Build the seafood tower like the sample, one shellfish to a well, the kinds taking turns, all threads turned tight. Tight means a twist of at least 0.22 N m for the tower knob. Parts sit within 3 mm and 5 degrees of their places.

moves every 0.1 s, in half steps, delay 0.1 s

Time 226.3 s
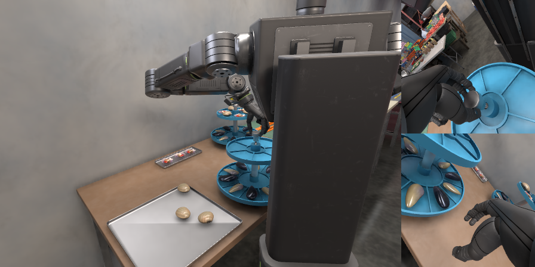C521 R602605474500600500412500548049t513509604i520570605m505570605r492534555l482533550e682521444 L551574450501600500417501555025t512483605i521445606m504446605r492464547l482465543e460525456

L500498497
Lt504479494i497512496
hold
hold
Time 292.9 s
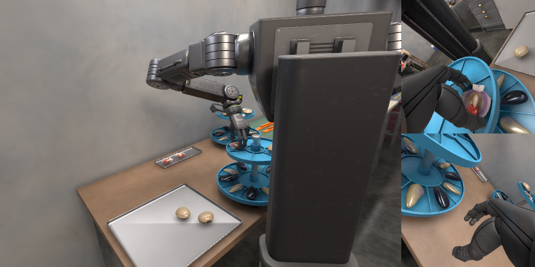C521 R602605474500600500412500548049t513509604i520570605m505570605r492534555l482533550e682521444 L533587457501600499464502593061t512497605i520424605m505424605r492466553l482467547e462517461

L496474502500498500500r500500502l500500501
L491462508500492500500l500500501
L477456522500476500500l500500501
L460462540500460500500t500503500i500497500m500497500
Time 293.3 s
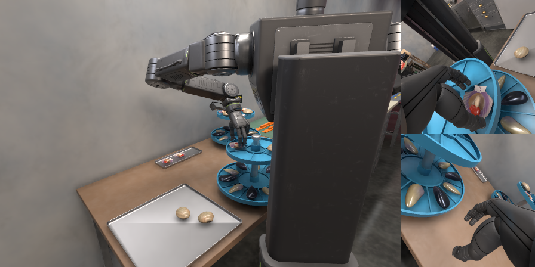C521 R602605474500600500412500548049t513509604i520570605m505570605r492534555l482533550e682521444 L533584458501600499463501593061t512497605i520424605m505424605r492466555l482467548e461516461

L438478563500442500500t500504500l501500501
L421498580500426500500i500497500m500497500
L411518593500416500500
L406534596500412500500
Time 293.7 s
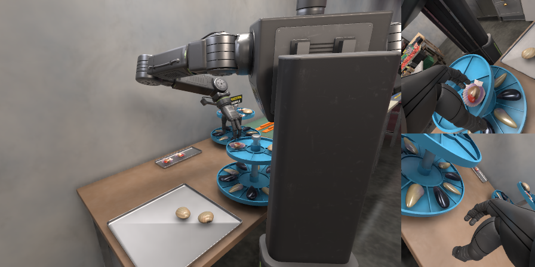C521 R602605474500600500412500548049t513509604i520570605m505570605r492534555l482533550e682521444 L525580466501600499441502580067t512501605i520421605m505421605r492466555l482467549e453512452

L406544599500410500500
L407552597502408501500e479498462
L407558597502408501500
L409560596502406501500
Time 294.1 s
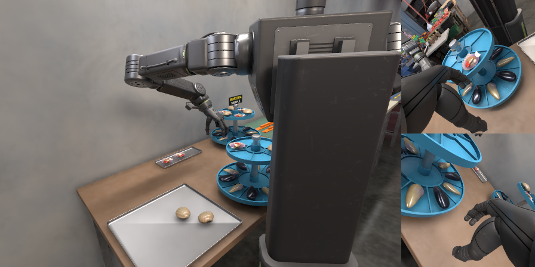C521 R601605474500600500412500548049t513509604i520570605m505570605r492534555l482533550e682521444 L511586481502600498410503544069t512502604i520420605m505420605r492466555l482467550e447512443

L409564596502406501500
L408566593502406501500
L411568593503408503500
L411570593503408503500
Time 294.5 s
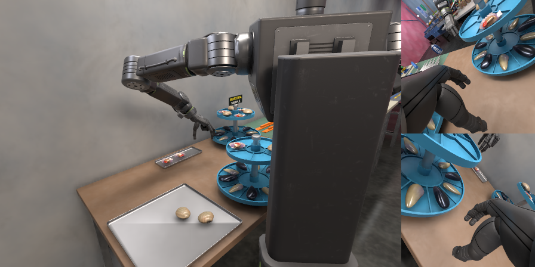C521 R601605474500600500412500548049t513509604i520570605m505570605r492534555l482533550e682521444 L497595496503600499400503495069t512501604i520420605m505420605r492466555l482467550e447514441

L414570593503408503500
L414572593502406501500e524536527
L415572591502406501500e531540535
L417572589502408501500
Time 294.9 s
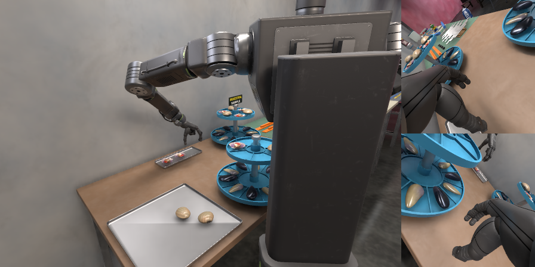C521 R601605474500600500412500548049t513509604i520570605m505570605r492534555l482533550e682521444 L483606511502600500414502448069t512501604i520420605m505420605r492466555l482467550e449519443

L422570586502412501500
L428564578503420503500
L441554566503434503500
L455544551503450503500e547552528
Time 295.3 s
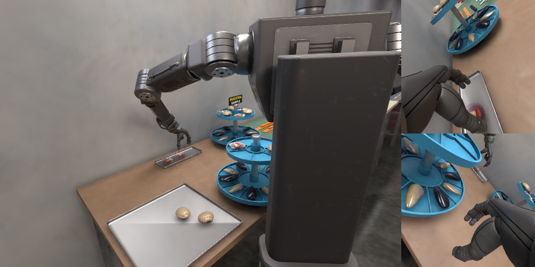C521 R601605474500600500412500548049t513509604i520570605m505570605r492534555l482533550e682521444 L471616523502600501443502418069t512501604i520420605m505420605r492466555l482467550e455526449

L473528533502470501500
hold
hold
hold
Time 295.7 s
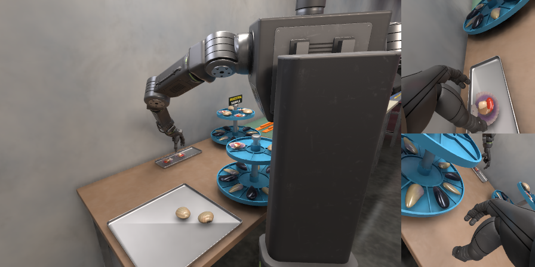C521 R601605474500600500412500548049t513509604i520570605m505570605r492534555l482533550e682521444 L463622531501600502467502406069t512501604i520420605m505420605r492466555l482467550e460532452

hold
hold
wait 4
L503482500500496500500t500495500i500505500m500505500
L503462500499490502500
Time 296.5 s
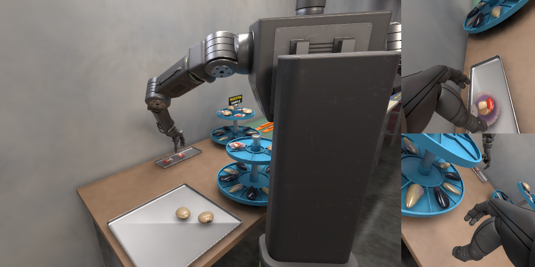C521 R601605474500600500412500548049t513509604i520570605m505570605r492534555l482533550e682521444 L463623532501600502468502405069t512501604i520420605m505420605r492466555l482467550e461533452

L503436500499486502500t500495500m500505500
L503416497499482502500t500495500i500505500m500505500
L501404496500478500500t500495500i500505500m500505500
L499398494498476499500t500499500i500501500m500501500
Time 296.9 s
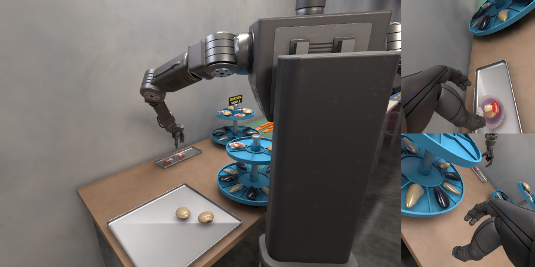C521 R601605474500600500412500548049t513509604i520570605m505570605r492534555l482533550e682521444 L464616532500600501473501404057t512496605i520426605m505426605r492466555l482467550e457523453

L498406493497478497500t500496500i500501500m500502500r500500499l500500499e498380522
L496420492497480500500t500499500i500501500r500499500l500501500e496414505
L496436492497484500500t500496500i500503500m500503500r500500499l500500499e488446490
L498444496499486502500t501500500i500500499m500501500r500500501l500500501e484468479
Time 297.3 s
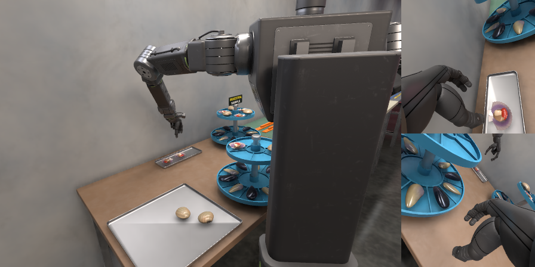C521 R601605474500600500412500548049t513509604i520570605m505570605r492534555l482533550e682521444 L464601532501600501484501401050t512492605i520429605m505429605r492466555l482467549e455505456

L500446497499488502500t501500500i500500499l500500501e477486474
L501450498499490502500t500501500i500499500m500499500e477492468
L501460498500492500500
hold
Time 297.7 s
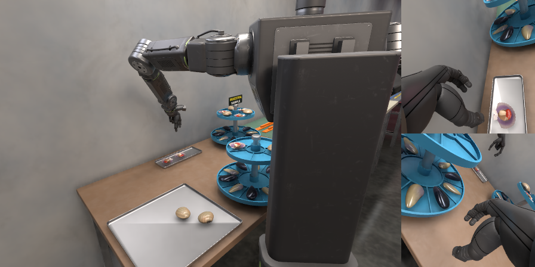C521 R601605474500600500412500548049t513509604i520570605m505570605r492534555l482533550e682521444 L463593532500600500491500400049t513491605i520430605m505430605r492466556l482467550e452501452

L503488497
hold
hold
hold
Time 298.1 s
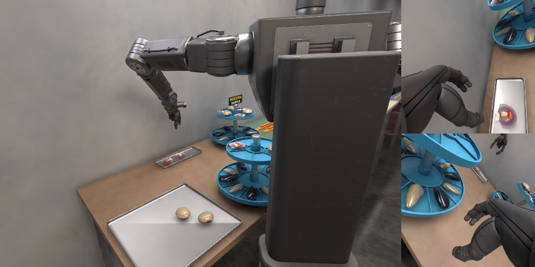C521 R601605474500600500412500548049t513509604i520570605m505570605r492534555l482533550e682521444 L463590532500600500493500400050t513492605i520429605m505430605r492466556l482467550e451501450

hold
hold
hold
L501498496
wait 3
L503520497500506500500t500502500i500499500m500498500
L503546497502512501500t500507500i500493500m500493500e511532514
L504582498502520501500t500509500i500491500m500491500e518564520
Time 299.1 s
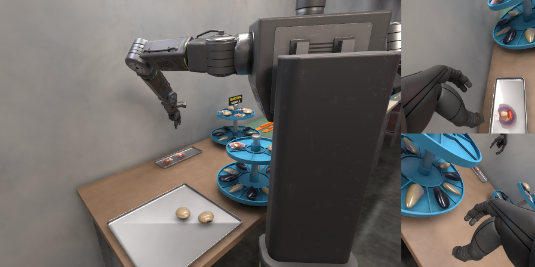C521 R601605474500600500412500548049t513509604i520570605m505570605r492534555l482533550e682521444 L463590531500600500493500400050t513492605i520429605m505429605r492466556l482467550e451501450

L503610500502526501500
L502626501503530500500
L498630499503530500500
L497616495504524498500
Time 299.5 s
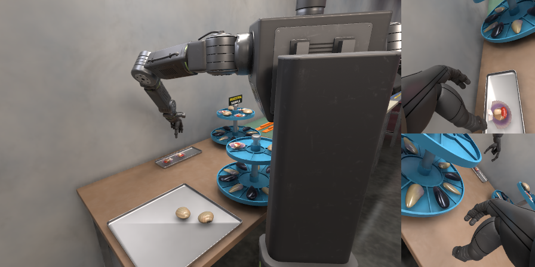C521 R601605474500600500412500548049t513509604i520570605m505570605r492534555l482533550e682521444 L464605532500600500480500402067t513500605i520420605m505421605r492466556l482467550e453513453

L495594491504518498500
L498562490
hold
hold
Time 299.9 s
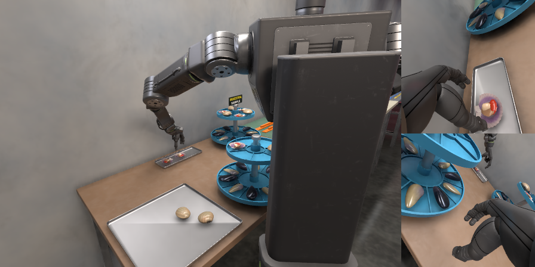C521 R601605474500600500412500548049t513509604i520570605m505570605r492534555l482533550e682521444 L463621532501600501469501405068t513501605i520420605m505421605r492466556l482467550e459533451

hold
hold
hold
L500516497500502500500
L500532497
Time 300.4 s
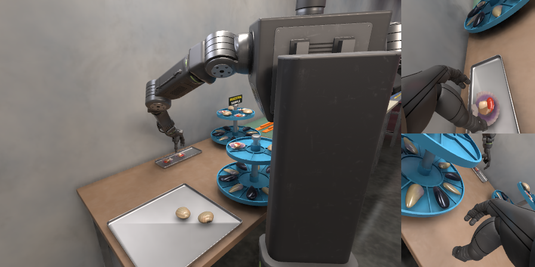C521 R601605474500600500412500548049t513509604i520570605m505570605r492534555l482533550e682521444 L463623532501600502468502405068t513501605i520420605m505421605r492466556l482467550e460534451

L500546497
L501548498
L501542498
L503532497
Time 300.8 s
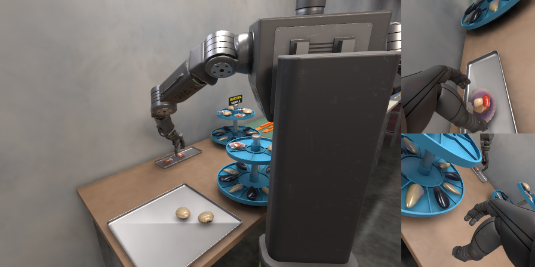C521 R601605474500600500412500548049t513509604i520570605m505570605r492534555l482533550e682521444 L463628532501600502468502405068t513501605i520420605m505421605r492466556l482467550e465540452

L504520495
L503510497t500498500i500503500m500502500
L501504496t500492500i500509500m500508500
Lt500488500i500512500m500512500
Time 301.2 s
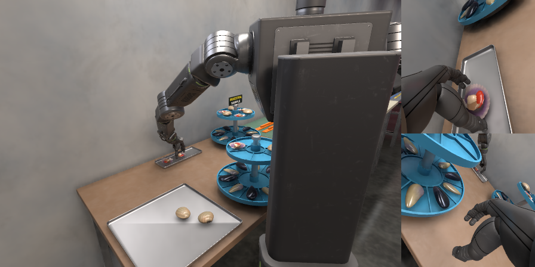C521 R601605474500600500412500548049t513509604i520570605m505570605r492534555l482533550e682521444 L463633532501600502468502405067t513501605i520421605m505421605r492466556l482467550e470545453

Lt500496500i500502500m500502500r500500499
Lt500497500i499500500m500500499r500500498l500500498
Li500499500r500500497
L501494498t500496500i500503500m500503500
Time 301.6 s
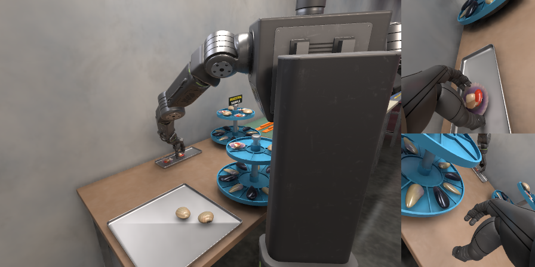C521 R601605474500600500412500548049t513509604i520570605m505570605r492534555l482533550e682521444 L463633532501600502468502405056t513495605i520427605m505426605r492466555l482467550e471545454

L501478498500504500500r500500498l500499498
L503454497500508500500r500499498
L504420493500524500500t500496500
L505392484500538500500e424420476
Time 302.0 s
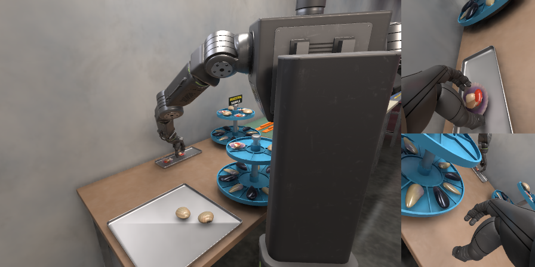C521 R601605474500600500412500548049t513509604i520570605m505570605r492534555l482533550e682521444 L463631532501600502466502406054t513494605i520428605m505427605r492466552l482466547e468543453

L510370472500550500500
L517360460500558500500
L527360445498562499500
L534366430498564499500
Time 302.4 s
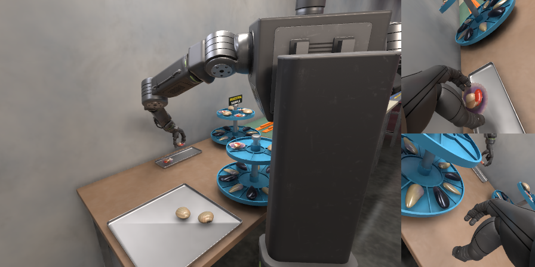C521 R601605474500600500412500548049t513509604i520570605m505570605r492534555l482533550e682521444 L464614529500600502446502416053t513494605i520428605m505427605r492465552l482466547e456530448

L541378415498564499500
L548390400498564499500
L557408386498564499500
L561426374498566499500
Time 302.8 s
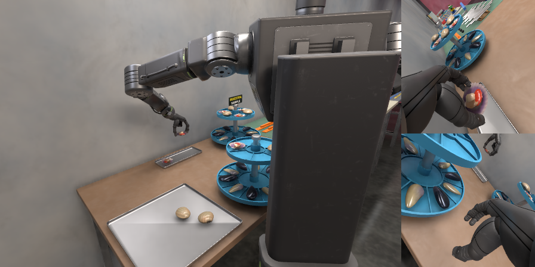C521 R601605474500600500412500548049t513509604i520570605m505570605r492534555l482533550e682521444 L470595518501600502422502438053t513494605i520428605m505427605r492465552l482466547e446518438

L565444367498566499500
L569458362498566499500
L571472359498566499500
L572482358498566499500
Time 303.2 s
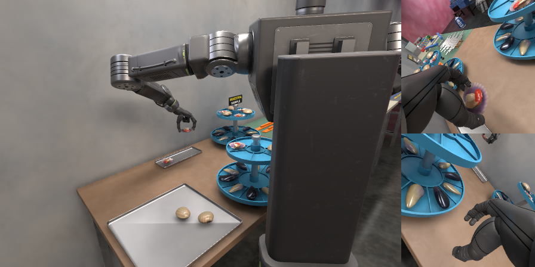C521 R601605474500600500412500548049t513509604i520570605m505570605r492534555l482533550e682521444 L480585499501600501405501468053t513494605i520428605m505427605r492465552l482466547e441510428

L575488357498566499500
L578490360498566499500
L583490361498566499500
L587490365498566499500
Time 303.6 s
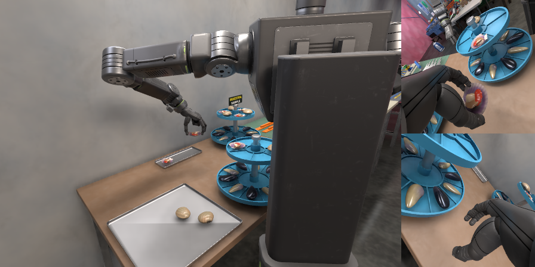C521 R601605474500600500412500548049t513509604i520570605m505570605r492534555l482533550e682521444 L491582477501600501400501502053t513494605i520428605m505427605r492465552l482466547e439506421

L592490369498566499500
L599492372498566499500
L606492380498566499500
L615492387498566499500e519552565
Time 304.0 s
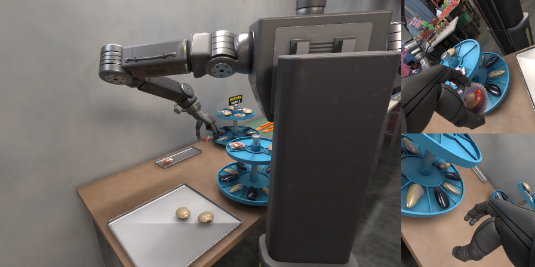C521 R601605474500600500412500548049t513509604i520570605m505570605r492534555l482533550e682521444 L505581457501600500407501536053t513494605i520428605m505427605r492465552l482466547e439505419

L624490402498566499500e534572595
L634490415498566499500e557594624
L639494431500566500500e587610649
L643498442500564500500
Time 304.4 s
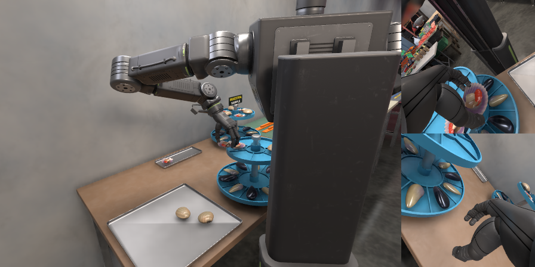C521 R601605474500600500412500548049t513509604i520570605m505570605r492534555l482533550e682521444 L523580442501600499425501566053t513494605i520428605m505427605r492465552l482466547e443515431

L637506452500560500500
L624512459500554500500e644576636
L593522468500542497500e624540604
L563530477501530498500e591514575
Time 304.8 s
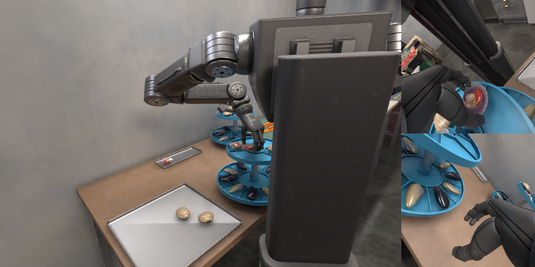C521 R602605474500600500412500548049t513509604i520570605m505570605r492534555l482533550e682521444 L544581434500600498450501587053t513494605i520428605m505427605r492465552l482466547e462532455

L533526485e551502542
Le525498520
hold
hold
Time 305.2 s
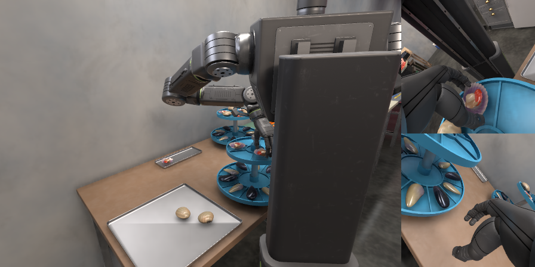C521 R602605474500600500412500548049t513509604i520570605m505570605r492534555l482533550e682521444 L553585431500600499462501592053t513494605i520428605m505427605r492465552l482466547e474534464

hold
hold
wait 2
L496500499
hold
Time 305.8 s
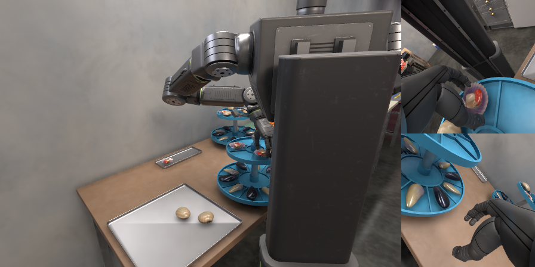C521 R602605474500600500412500548049t513509604i520570605m505570605r492534555l482533550e682521444 L553585431501600499462501592053t513494605i520428605m505427605r492465552l482466547e474534465

hold
hold
hold
L500502500500504500500
L499506502500508500500
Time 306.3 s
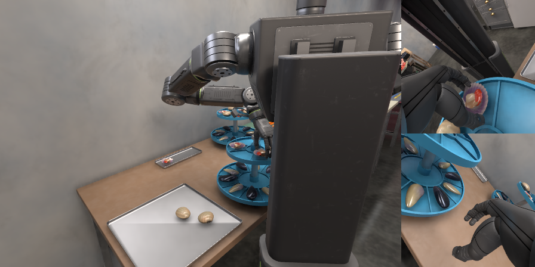C521 R602605474500600500412500548049t513509604i520570605m505570605r492534555l482533550e682521444 L552585431501600499462501592053t513494605i520428605m505427605r492465552l482466547e473533464

L499506502
L499506502t501497500
Lt500499500i500501500m500501500
Lt500501500i500499500m500499500
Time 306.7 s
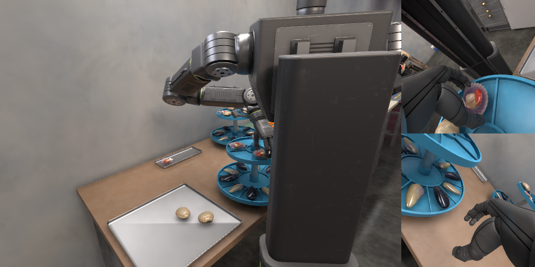C521 R602605474500600500412500548049t513509604i520570605m505570605r492534555l482533550e682521444 L552586432500600499465501594053t513494605i520428605m505427605r492465552l482466547e474534465

L500500497t500501500i500498500m500498500
Lt500502500i500497500m500497500
Lt500503500i500497500m500497500
Lt500503500i500496500m500497500r500500501
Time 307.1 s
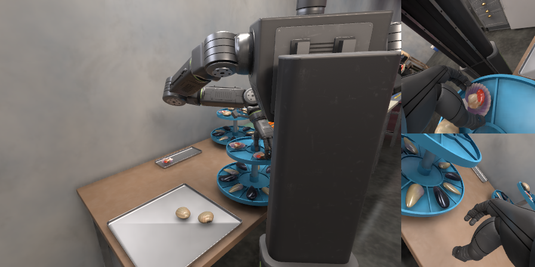C521 R602605474500600500412500548049t513509604i520570605m505570605r492534555l482533550e682521444 L552586432500600499465501594058t513496605i520426605m505425606r492465552l482466547e474534465

Lr500500502l500500501
Ll500501502
L500496497t500501500r500500502l501501502
L500488497l501501502
L498472499r500500501
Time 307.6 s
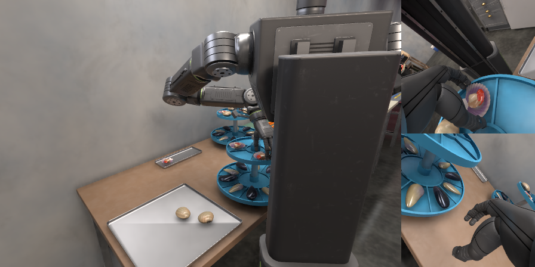C521 R602605474500600500412500548049t513509604i520570605m505570605r492534555l482533550e682521444 L552586432501600499465501594063t513498605i520423605m505423605r492465554l482467549e474534465

L496450499500502500500r500501501l500500501e500464518
L489422504500504500500e494438526
L478402508500508500500t500497500i500503500m500503500e487414528
L458408517500510500500t500496500i500502500m500502500e466406511
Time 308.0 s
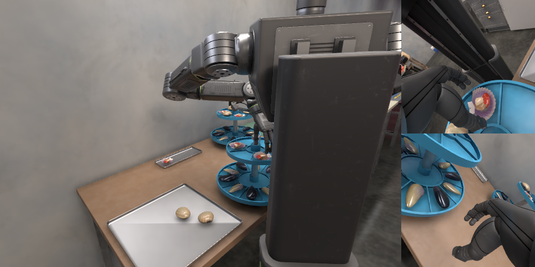C521 R602605474500600500412500548049t513509604i520570605m505570605r492534555l482533550e682521444 L552578433501600499466501594063t513498605i520423605m505423605r492466555l482467550e474530467

L436428528500510500500t500496500i500502500r500500498l500500499e443406487
L413472537500512500500t500499500i500501500r500500501l500500501e424420461
L395514540500512500500m500501500r500500501l500500501e416440439
L386550526500512500500i500501500l500500501e418470423
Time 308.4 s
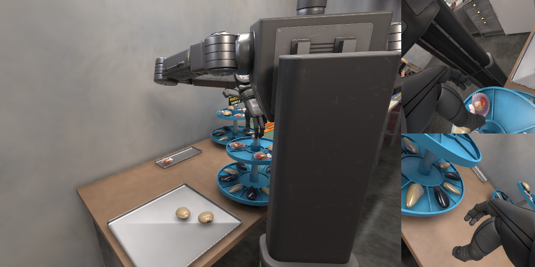C521 R602605474500600500412500548049t513509604i520570605m505570605r492534555l482533550e682521444 L542568437501600499472501596058t513495605i520425605m505425605r492466555l482467550e467515467

L387574503499512502500e423496417
L393588472500512503500e436514417
L401596447500514503500e445522419
L410596427502514501500e451520421
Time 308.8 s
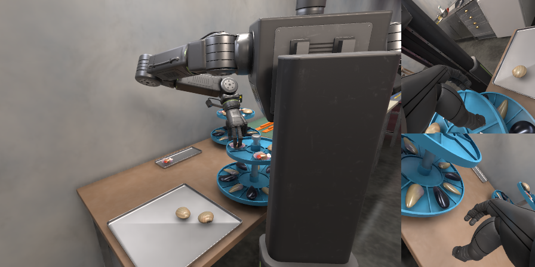C521 R601605474500600500412500548049t513509604i520570605m505570605r492534555l482533550e682521444 L525579438501600499477501597057t513495605i520426605m505425606r492466556l482467550e454513454

L418596410502514501500e461526424
L428594402502514501500e469528431
L433594396502514501500e477528440
L437596397502514501500e485530449
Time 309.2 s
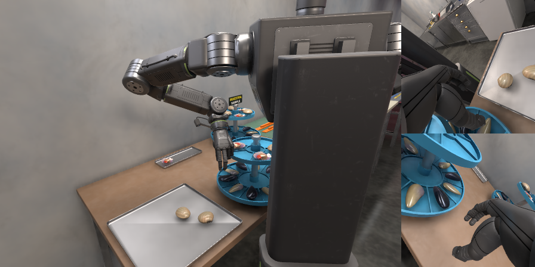C521 R601605474500600500412500548049t513509604i520570605m505570605r492534555l482533550e682521444 L513594425501600499485501599057t513495605i520426605m505425606r492466556l482467550e448517442

L442598401502514501500e491536454
L448600411502512501500e499542466
L455598422500512500500e504546473
L467588442500510500500e512544492
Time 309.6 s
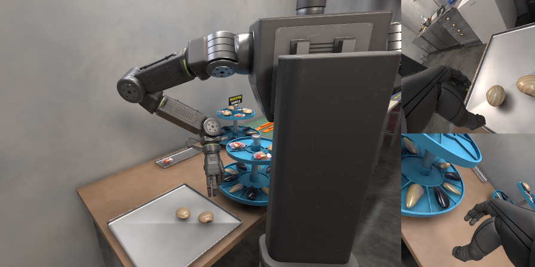C521 R601605474500600500412500548049t513509604i520570605m505570605r492534555l482533550e682521444 L504610410500600500492500600057t513495605i520426605m505425606r492466556l482467550e446522434

L479574462e516542500
L491550480e513530506
hold
L499510494
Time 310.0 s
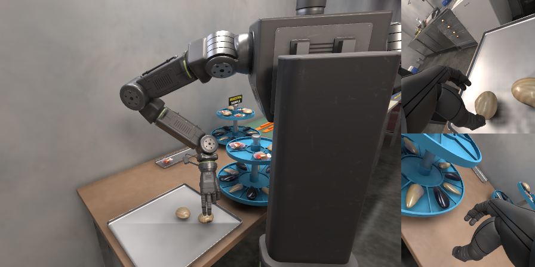C521 R601605474500600500412500548049t513509604i520570605m505570605r492534555l482533550e682521444 L500621404500600500495500600057t513495605i520426605m505425606r492466556l482467550e448528434

hold
hold
hold
L500516500
L499532502
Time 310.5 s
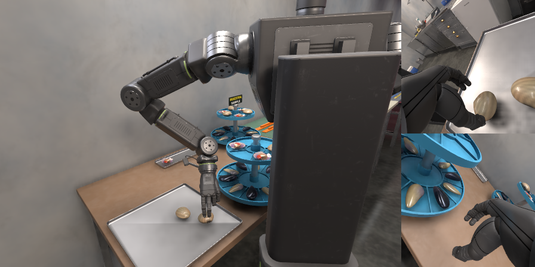C521 R601605474500600500412500548049t513509604i520570605m505570605r492534555l482533550e682521444 L500622404500600500495500600057t513495605i520426605m505425606r492466556l482467550e448529434

L499544502
L500548500
L500542500
L501532498t500498500i500503500m500503500
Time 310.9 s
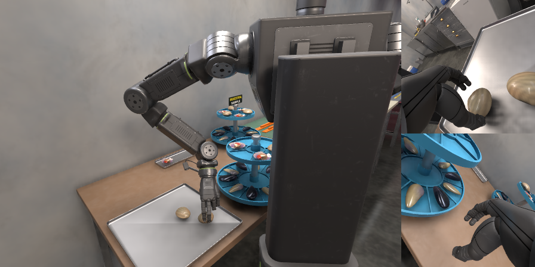C521 R601605474500600500412500548049t513509604i520570605m505570605r492534555l482533550e682521444 L500628404500600500495500600057t513495605i520426605m505425606r492466556l482467550e450533435

L501520498t500495500i500505500m500505500
L500512497i500505500m500505500
Lt500496500i500505500m500505500
L500504497t499500500i500501500m500505500
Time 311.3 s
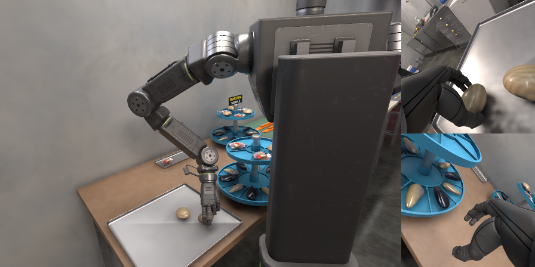C521 R601605474500600500412500548049t513509604i520570605m505570605r492534555l482533550e682521444 L500632404500600500495500600050t513492605i520430605m505430606r492466556l482467550e452535436

Lm500505500
L501500498t500501500i500499500m500506500
Lm500503500
Lt500494500i500502500m500501499r500500499l500500499
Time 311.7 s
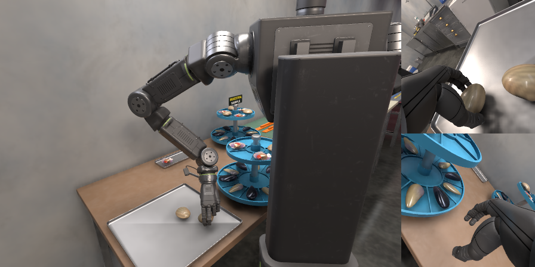C521 R601605474500600500412500548049t513509604i520570605m505570605r492534555l482533550e682521444 L500632404500600500495500600047t512493605i520430605m505435606r492466556l482467550e452536436

L500494500t500488500i500505500m500502499r500500498l500500498
L501488498t500485499i499507500m500504499r500500497l501500498
L501470498t501488499m500506499l501500498
L500452500t501488498i499507499m500508498r500500498l501499498
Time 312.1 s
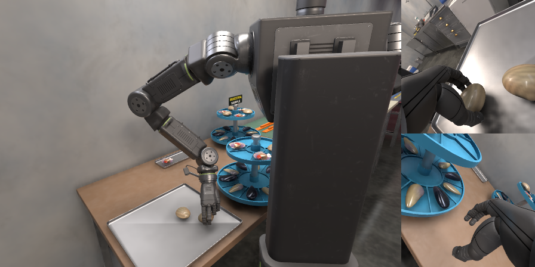C521 R601605474500600500412500548049t513509604i520570605m505570605r492534555l482533550e682521444 L500632404500600500495500600044t513490605i520432605m505435605r492466554l482467549e452535436

L503422505502498501500m500509498r500500498l501500498
L507396514m500508498r500500498l500500498
L516374528500496500500r500500498l500500498
L523364542500496500500
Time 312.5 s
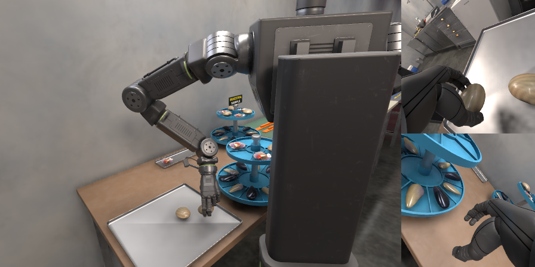C521 R601605474500600500412500548049t513509604i520570605m505570605r492534555l482533550e682521444 L501622405500600500495500600043t513490604i520433605m505436605r492466551l483467546e448529434

L532366559500496500500r500500498l500500498
L539372573
L546384589500496500500
L553394600t500487499r499499499l500499499e516474557
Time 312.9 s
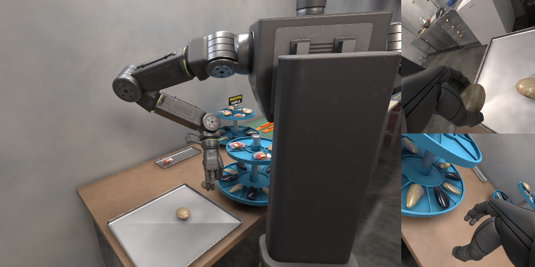C521 R601605474500600500412500548049t513509604i520570605m505570605r492534555l482533550e682521444 L505601414500600500492500600043t513490604i520433605m505436605r492467549l482467544e444519431

L561400602e530472584
L571400597500498500500e543462605
L584400584500496500500e558444622
L596404568i500505500r500499499l500499499e574436630
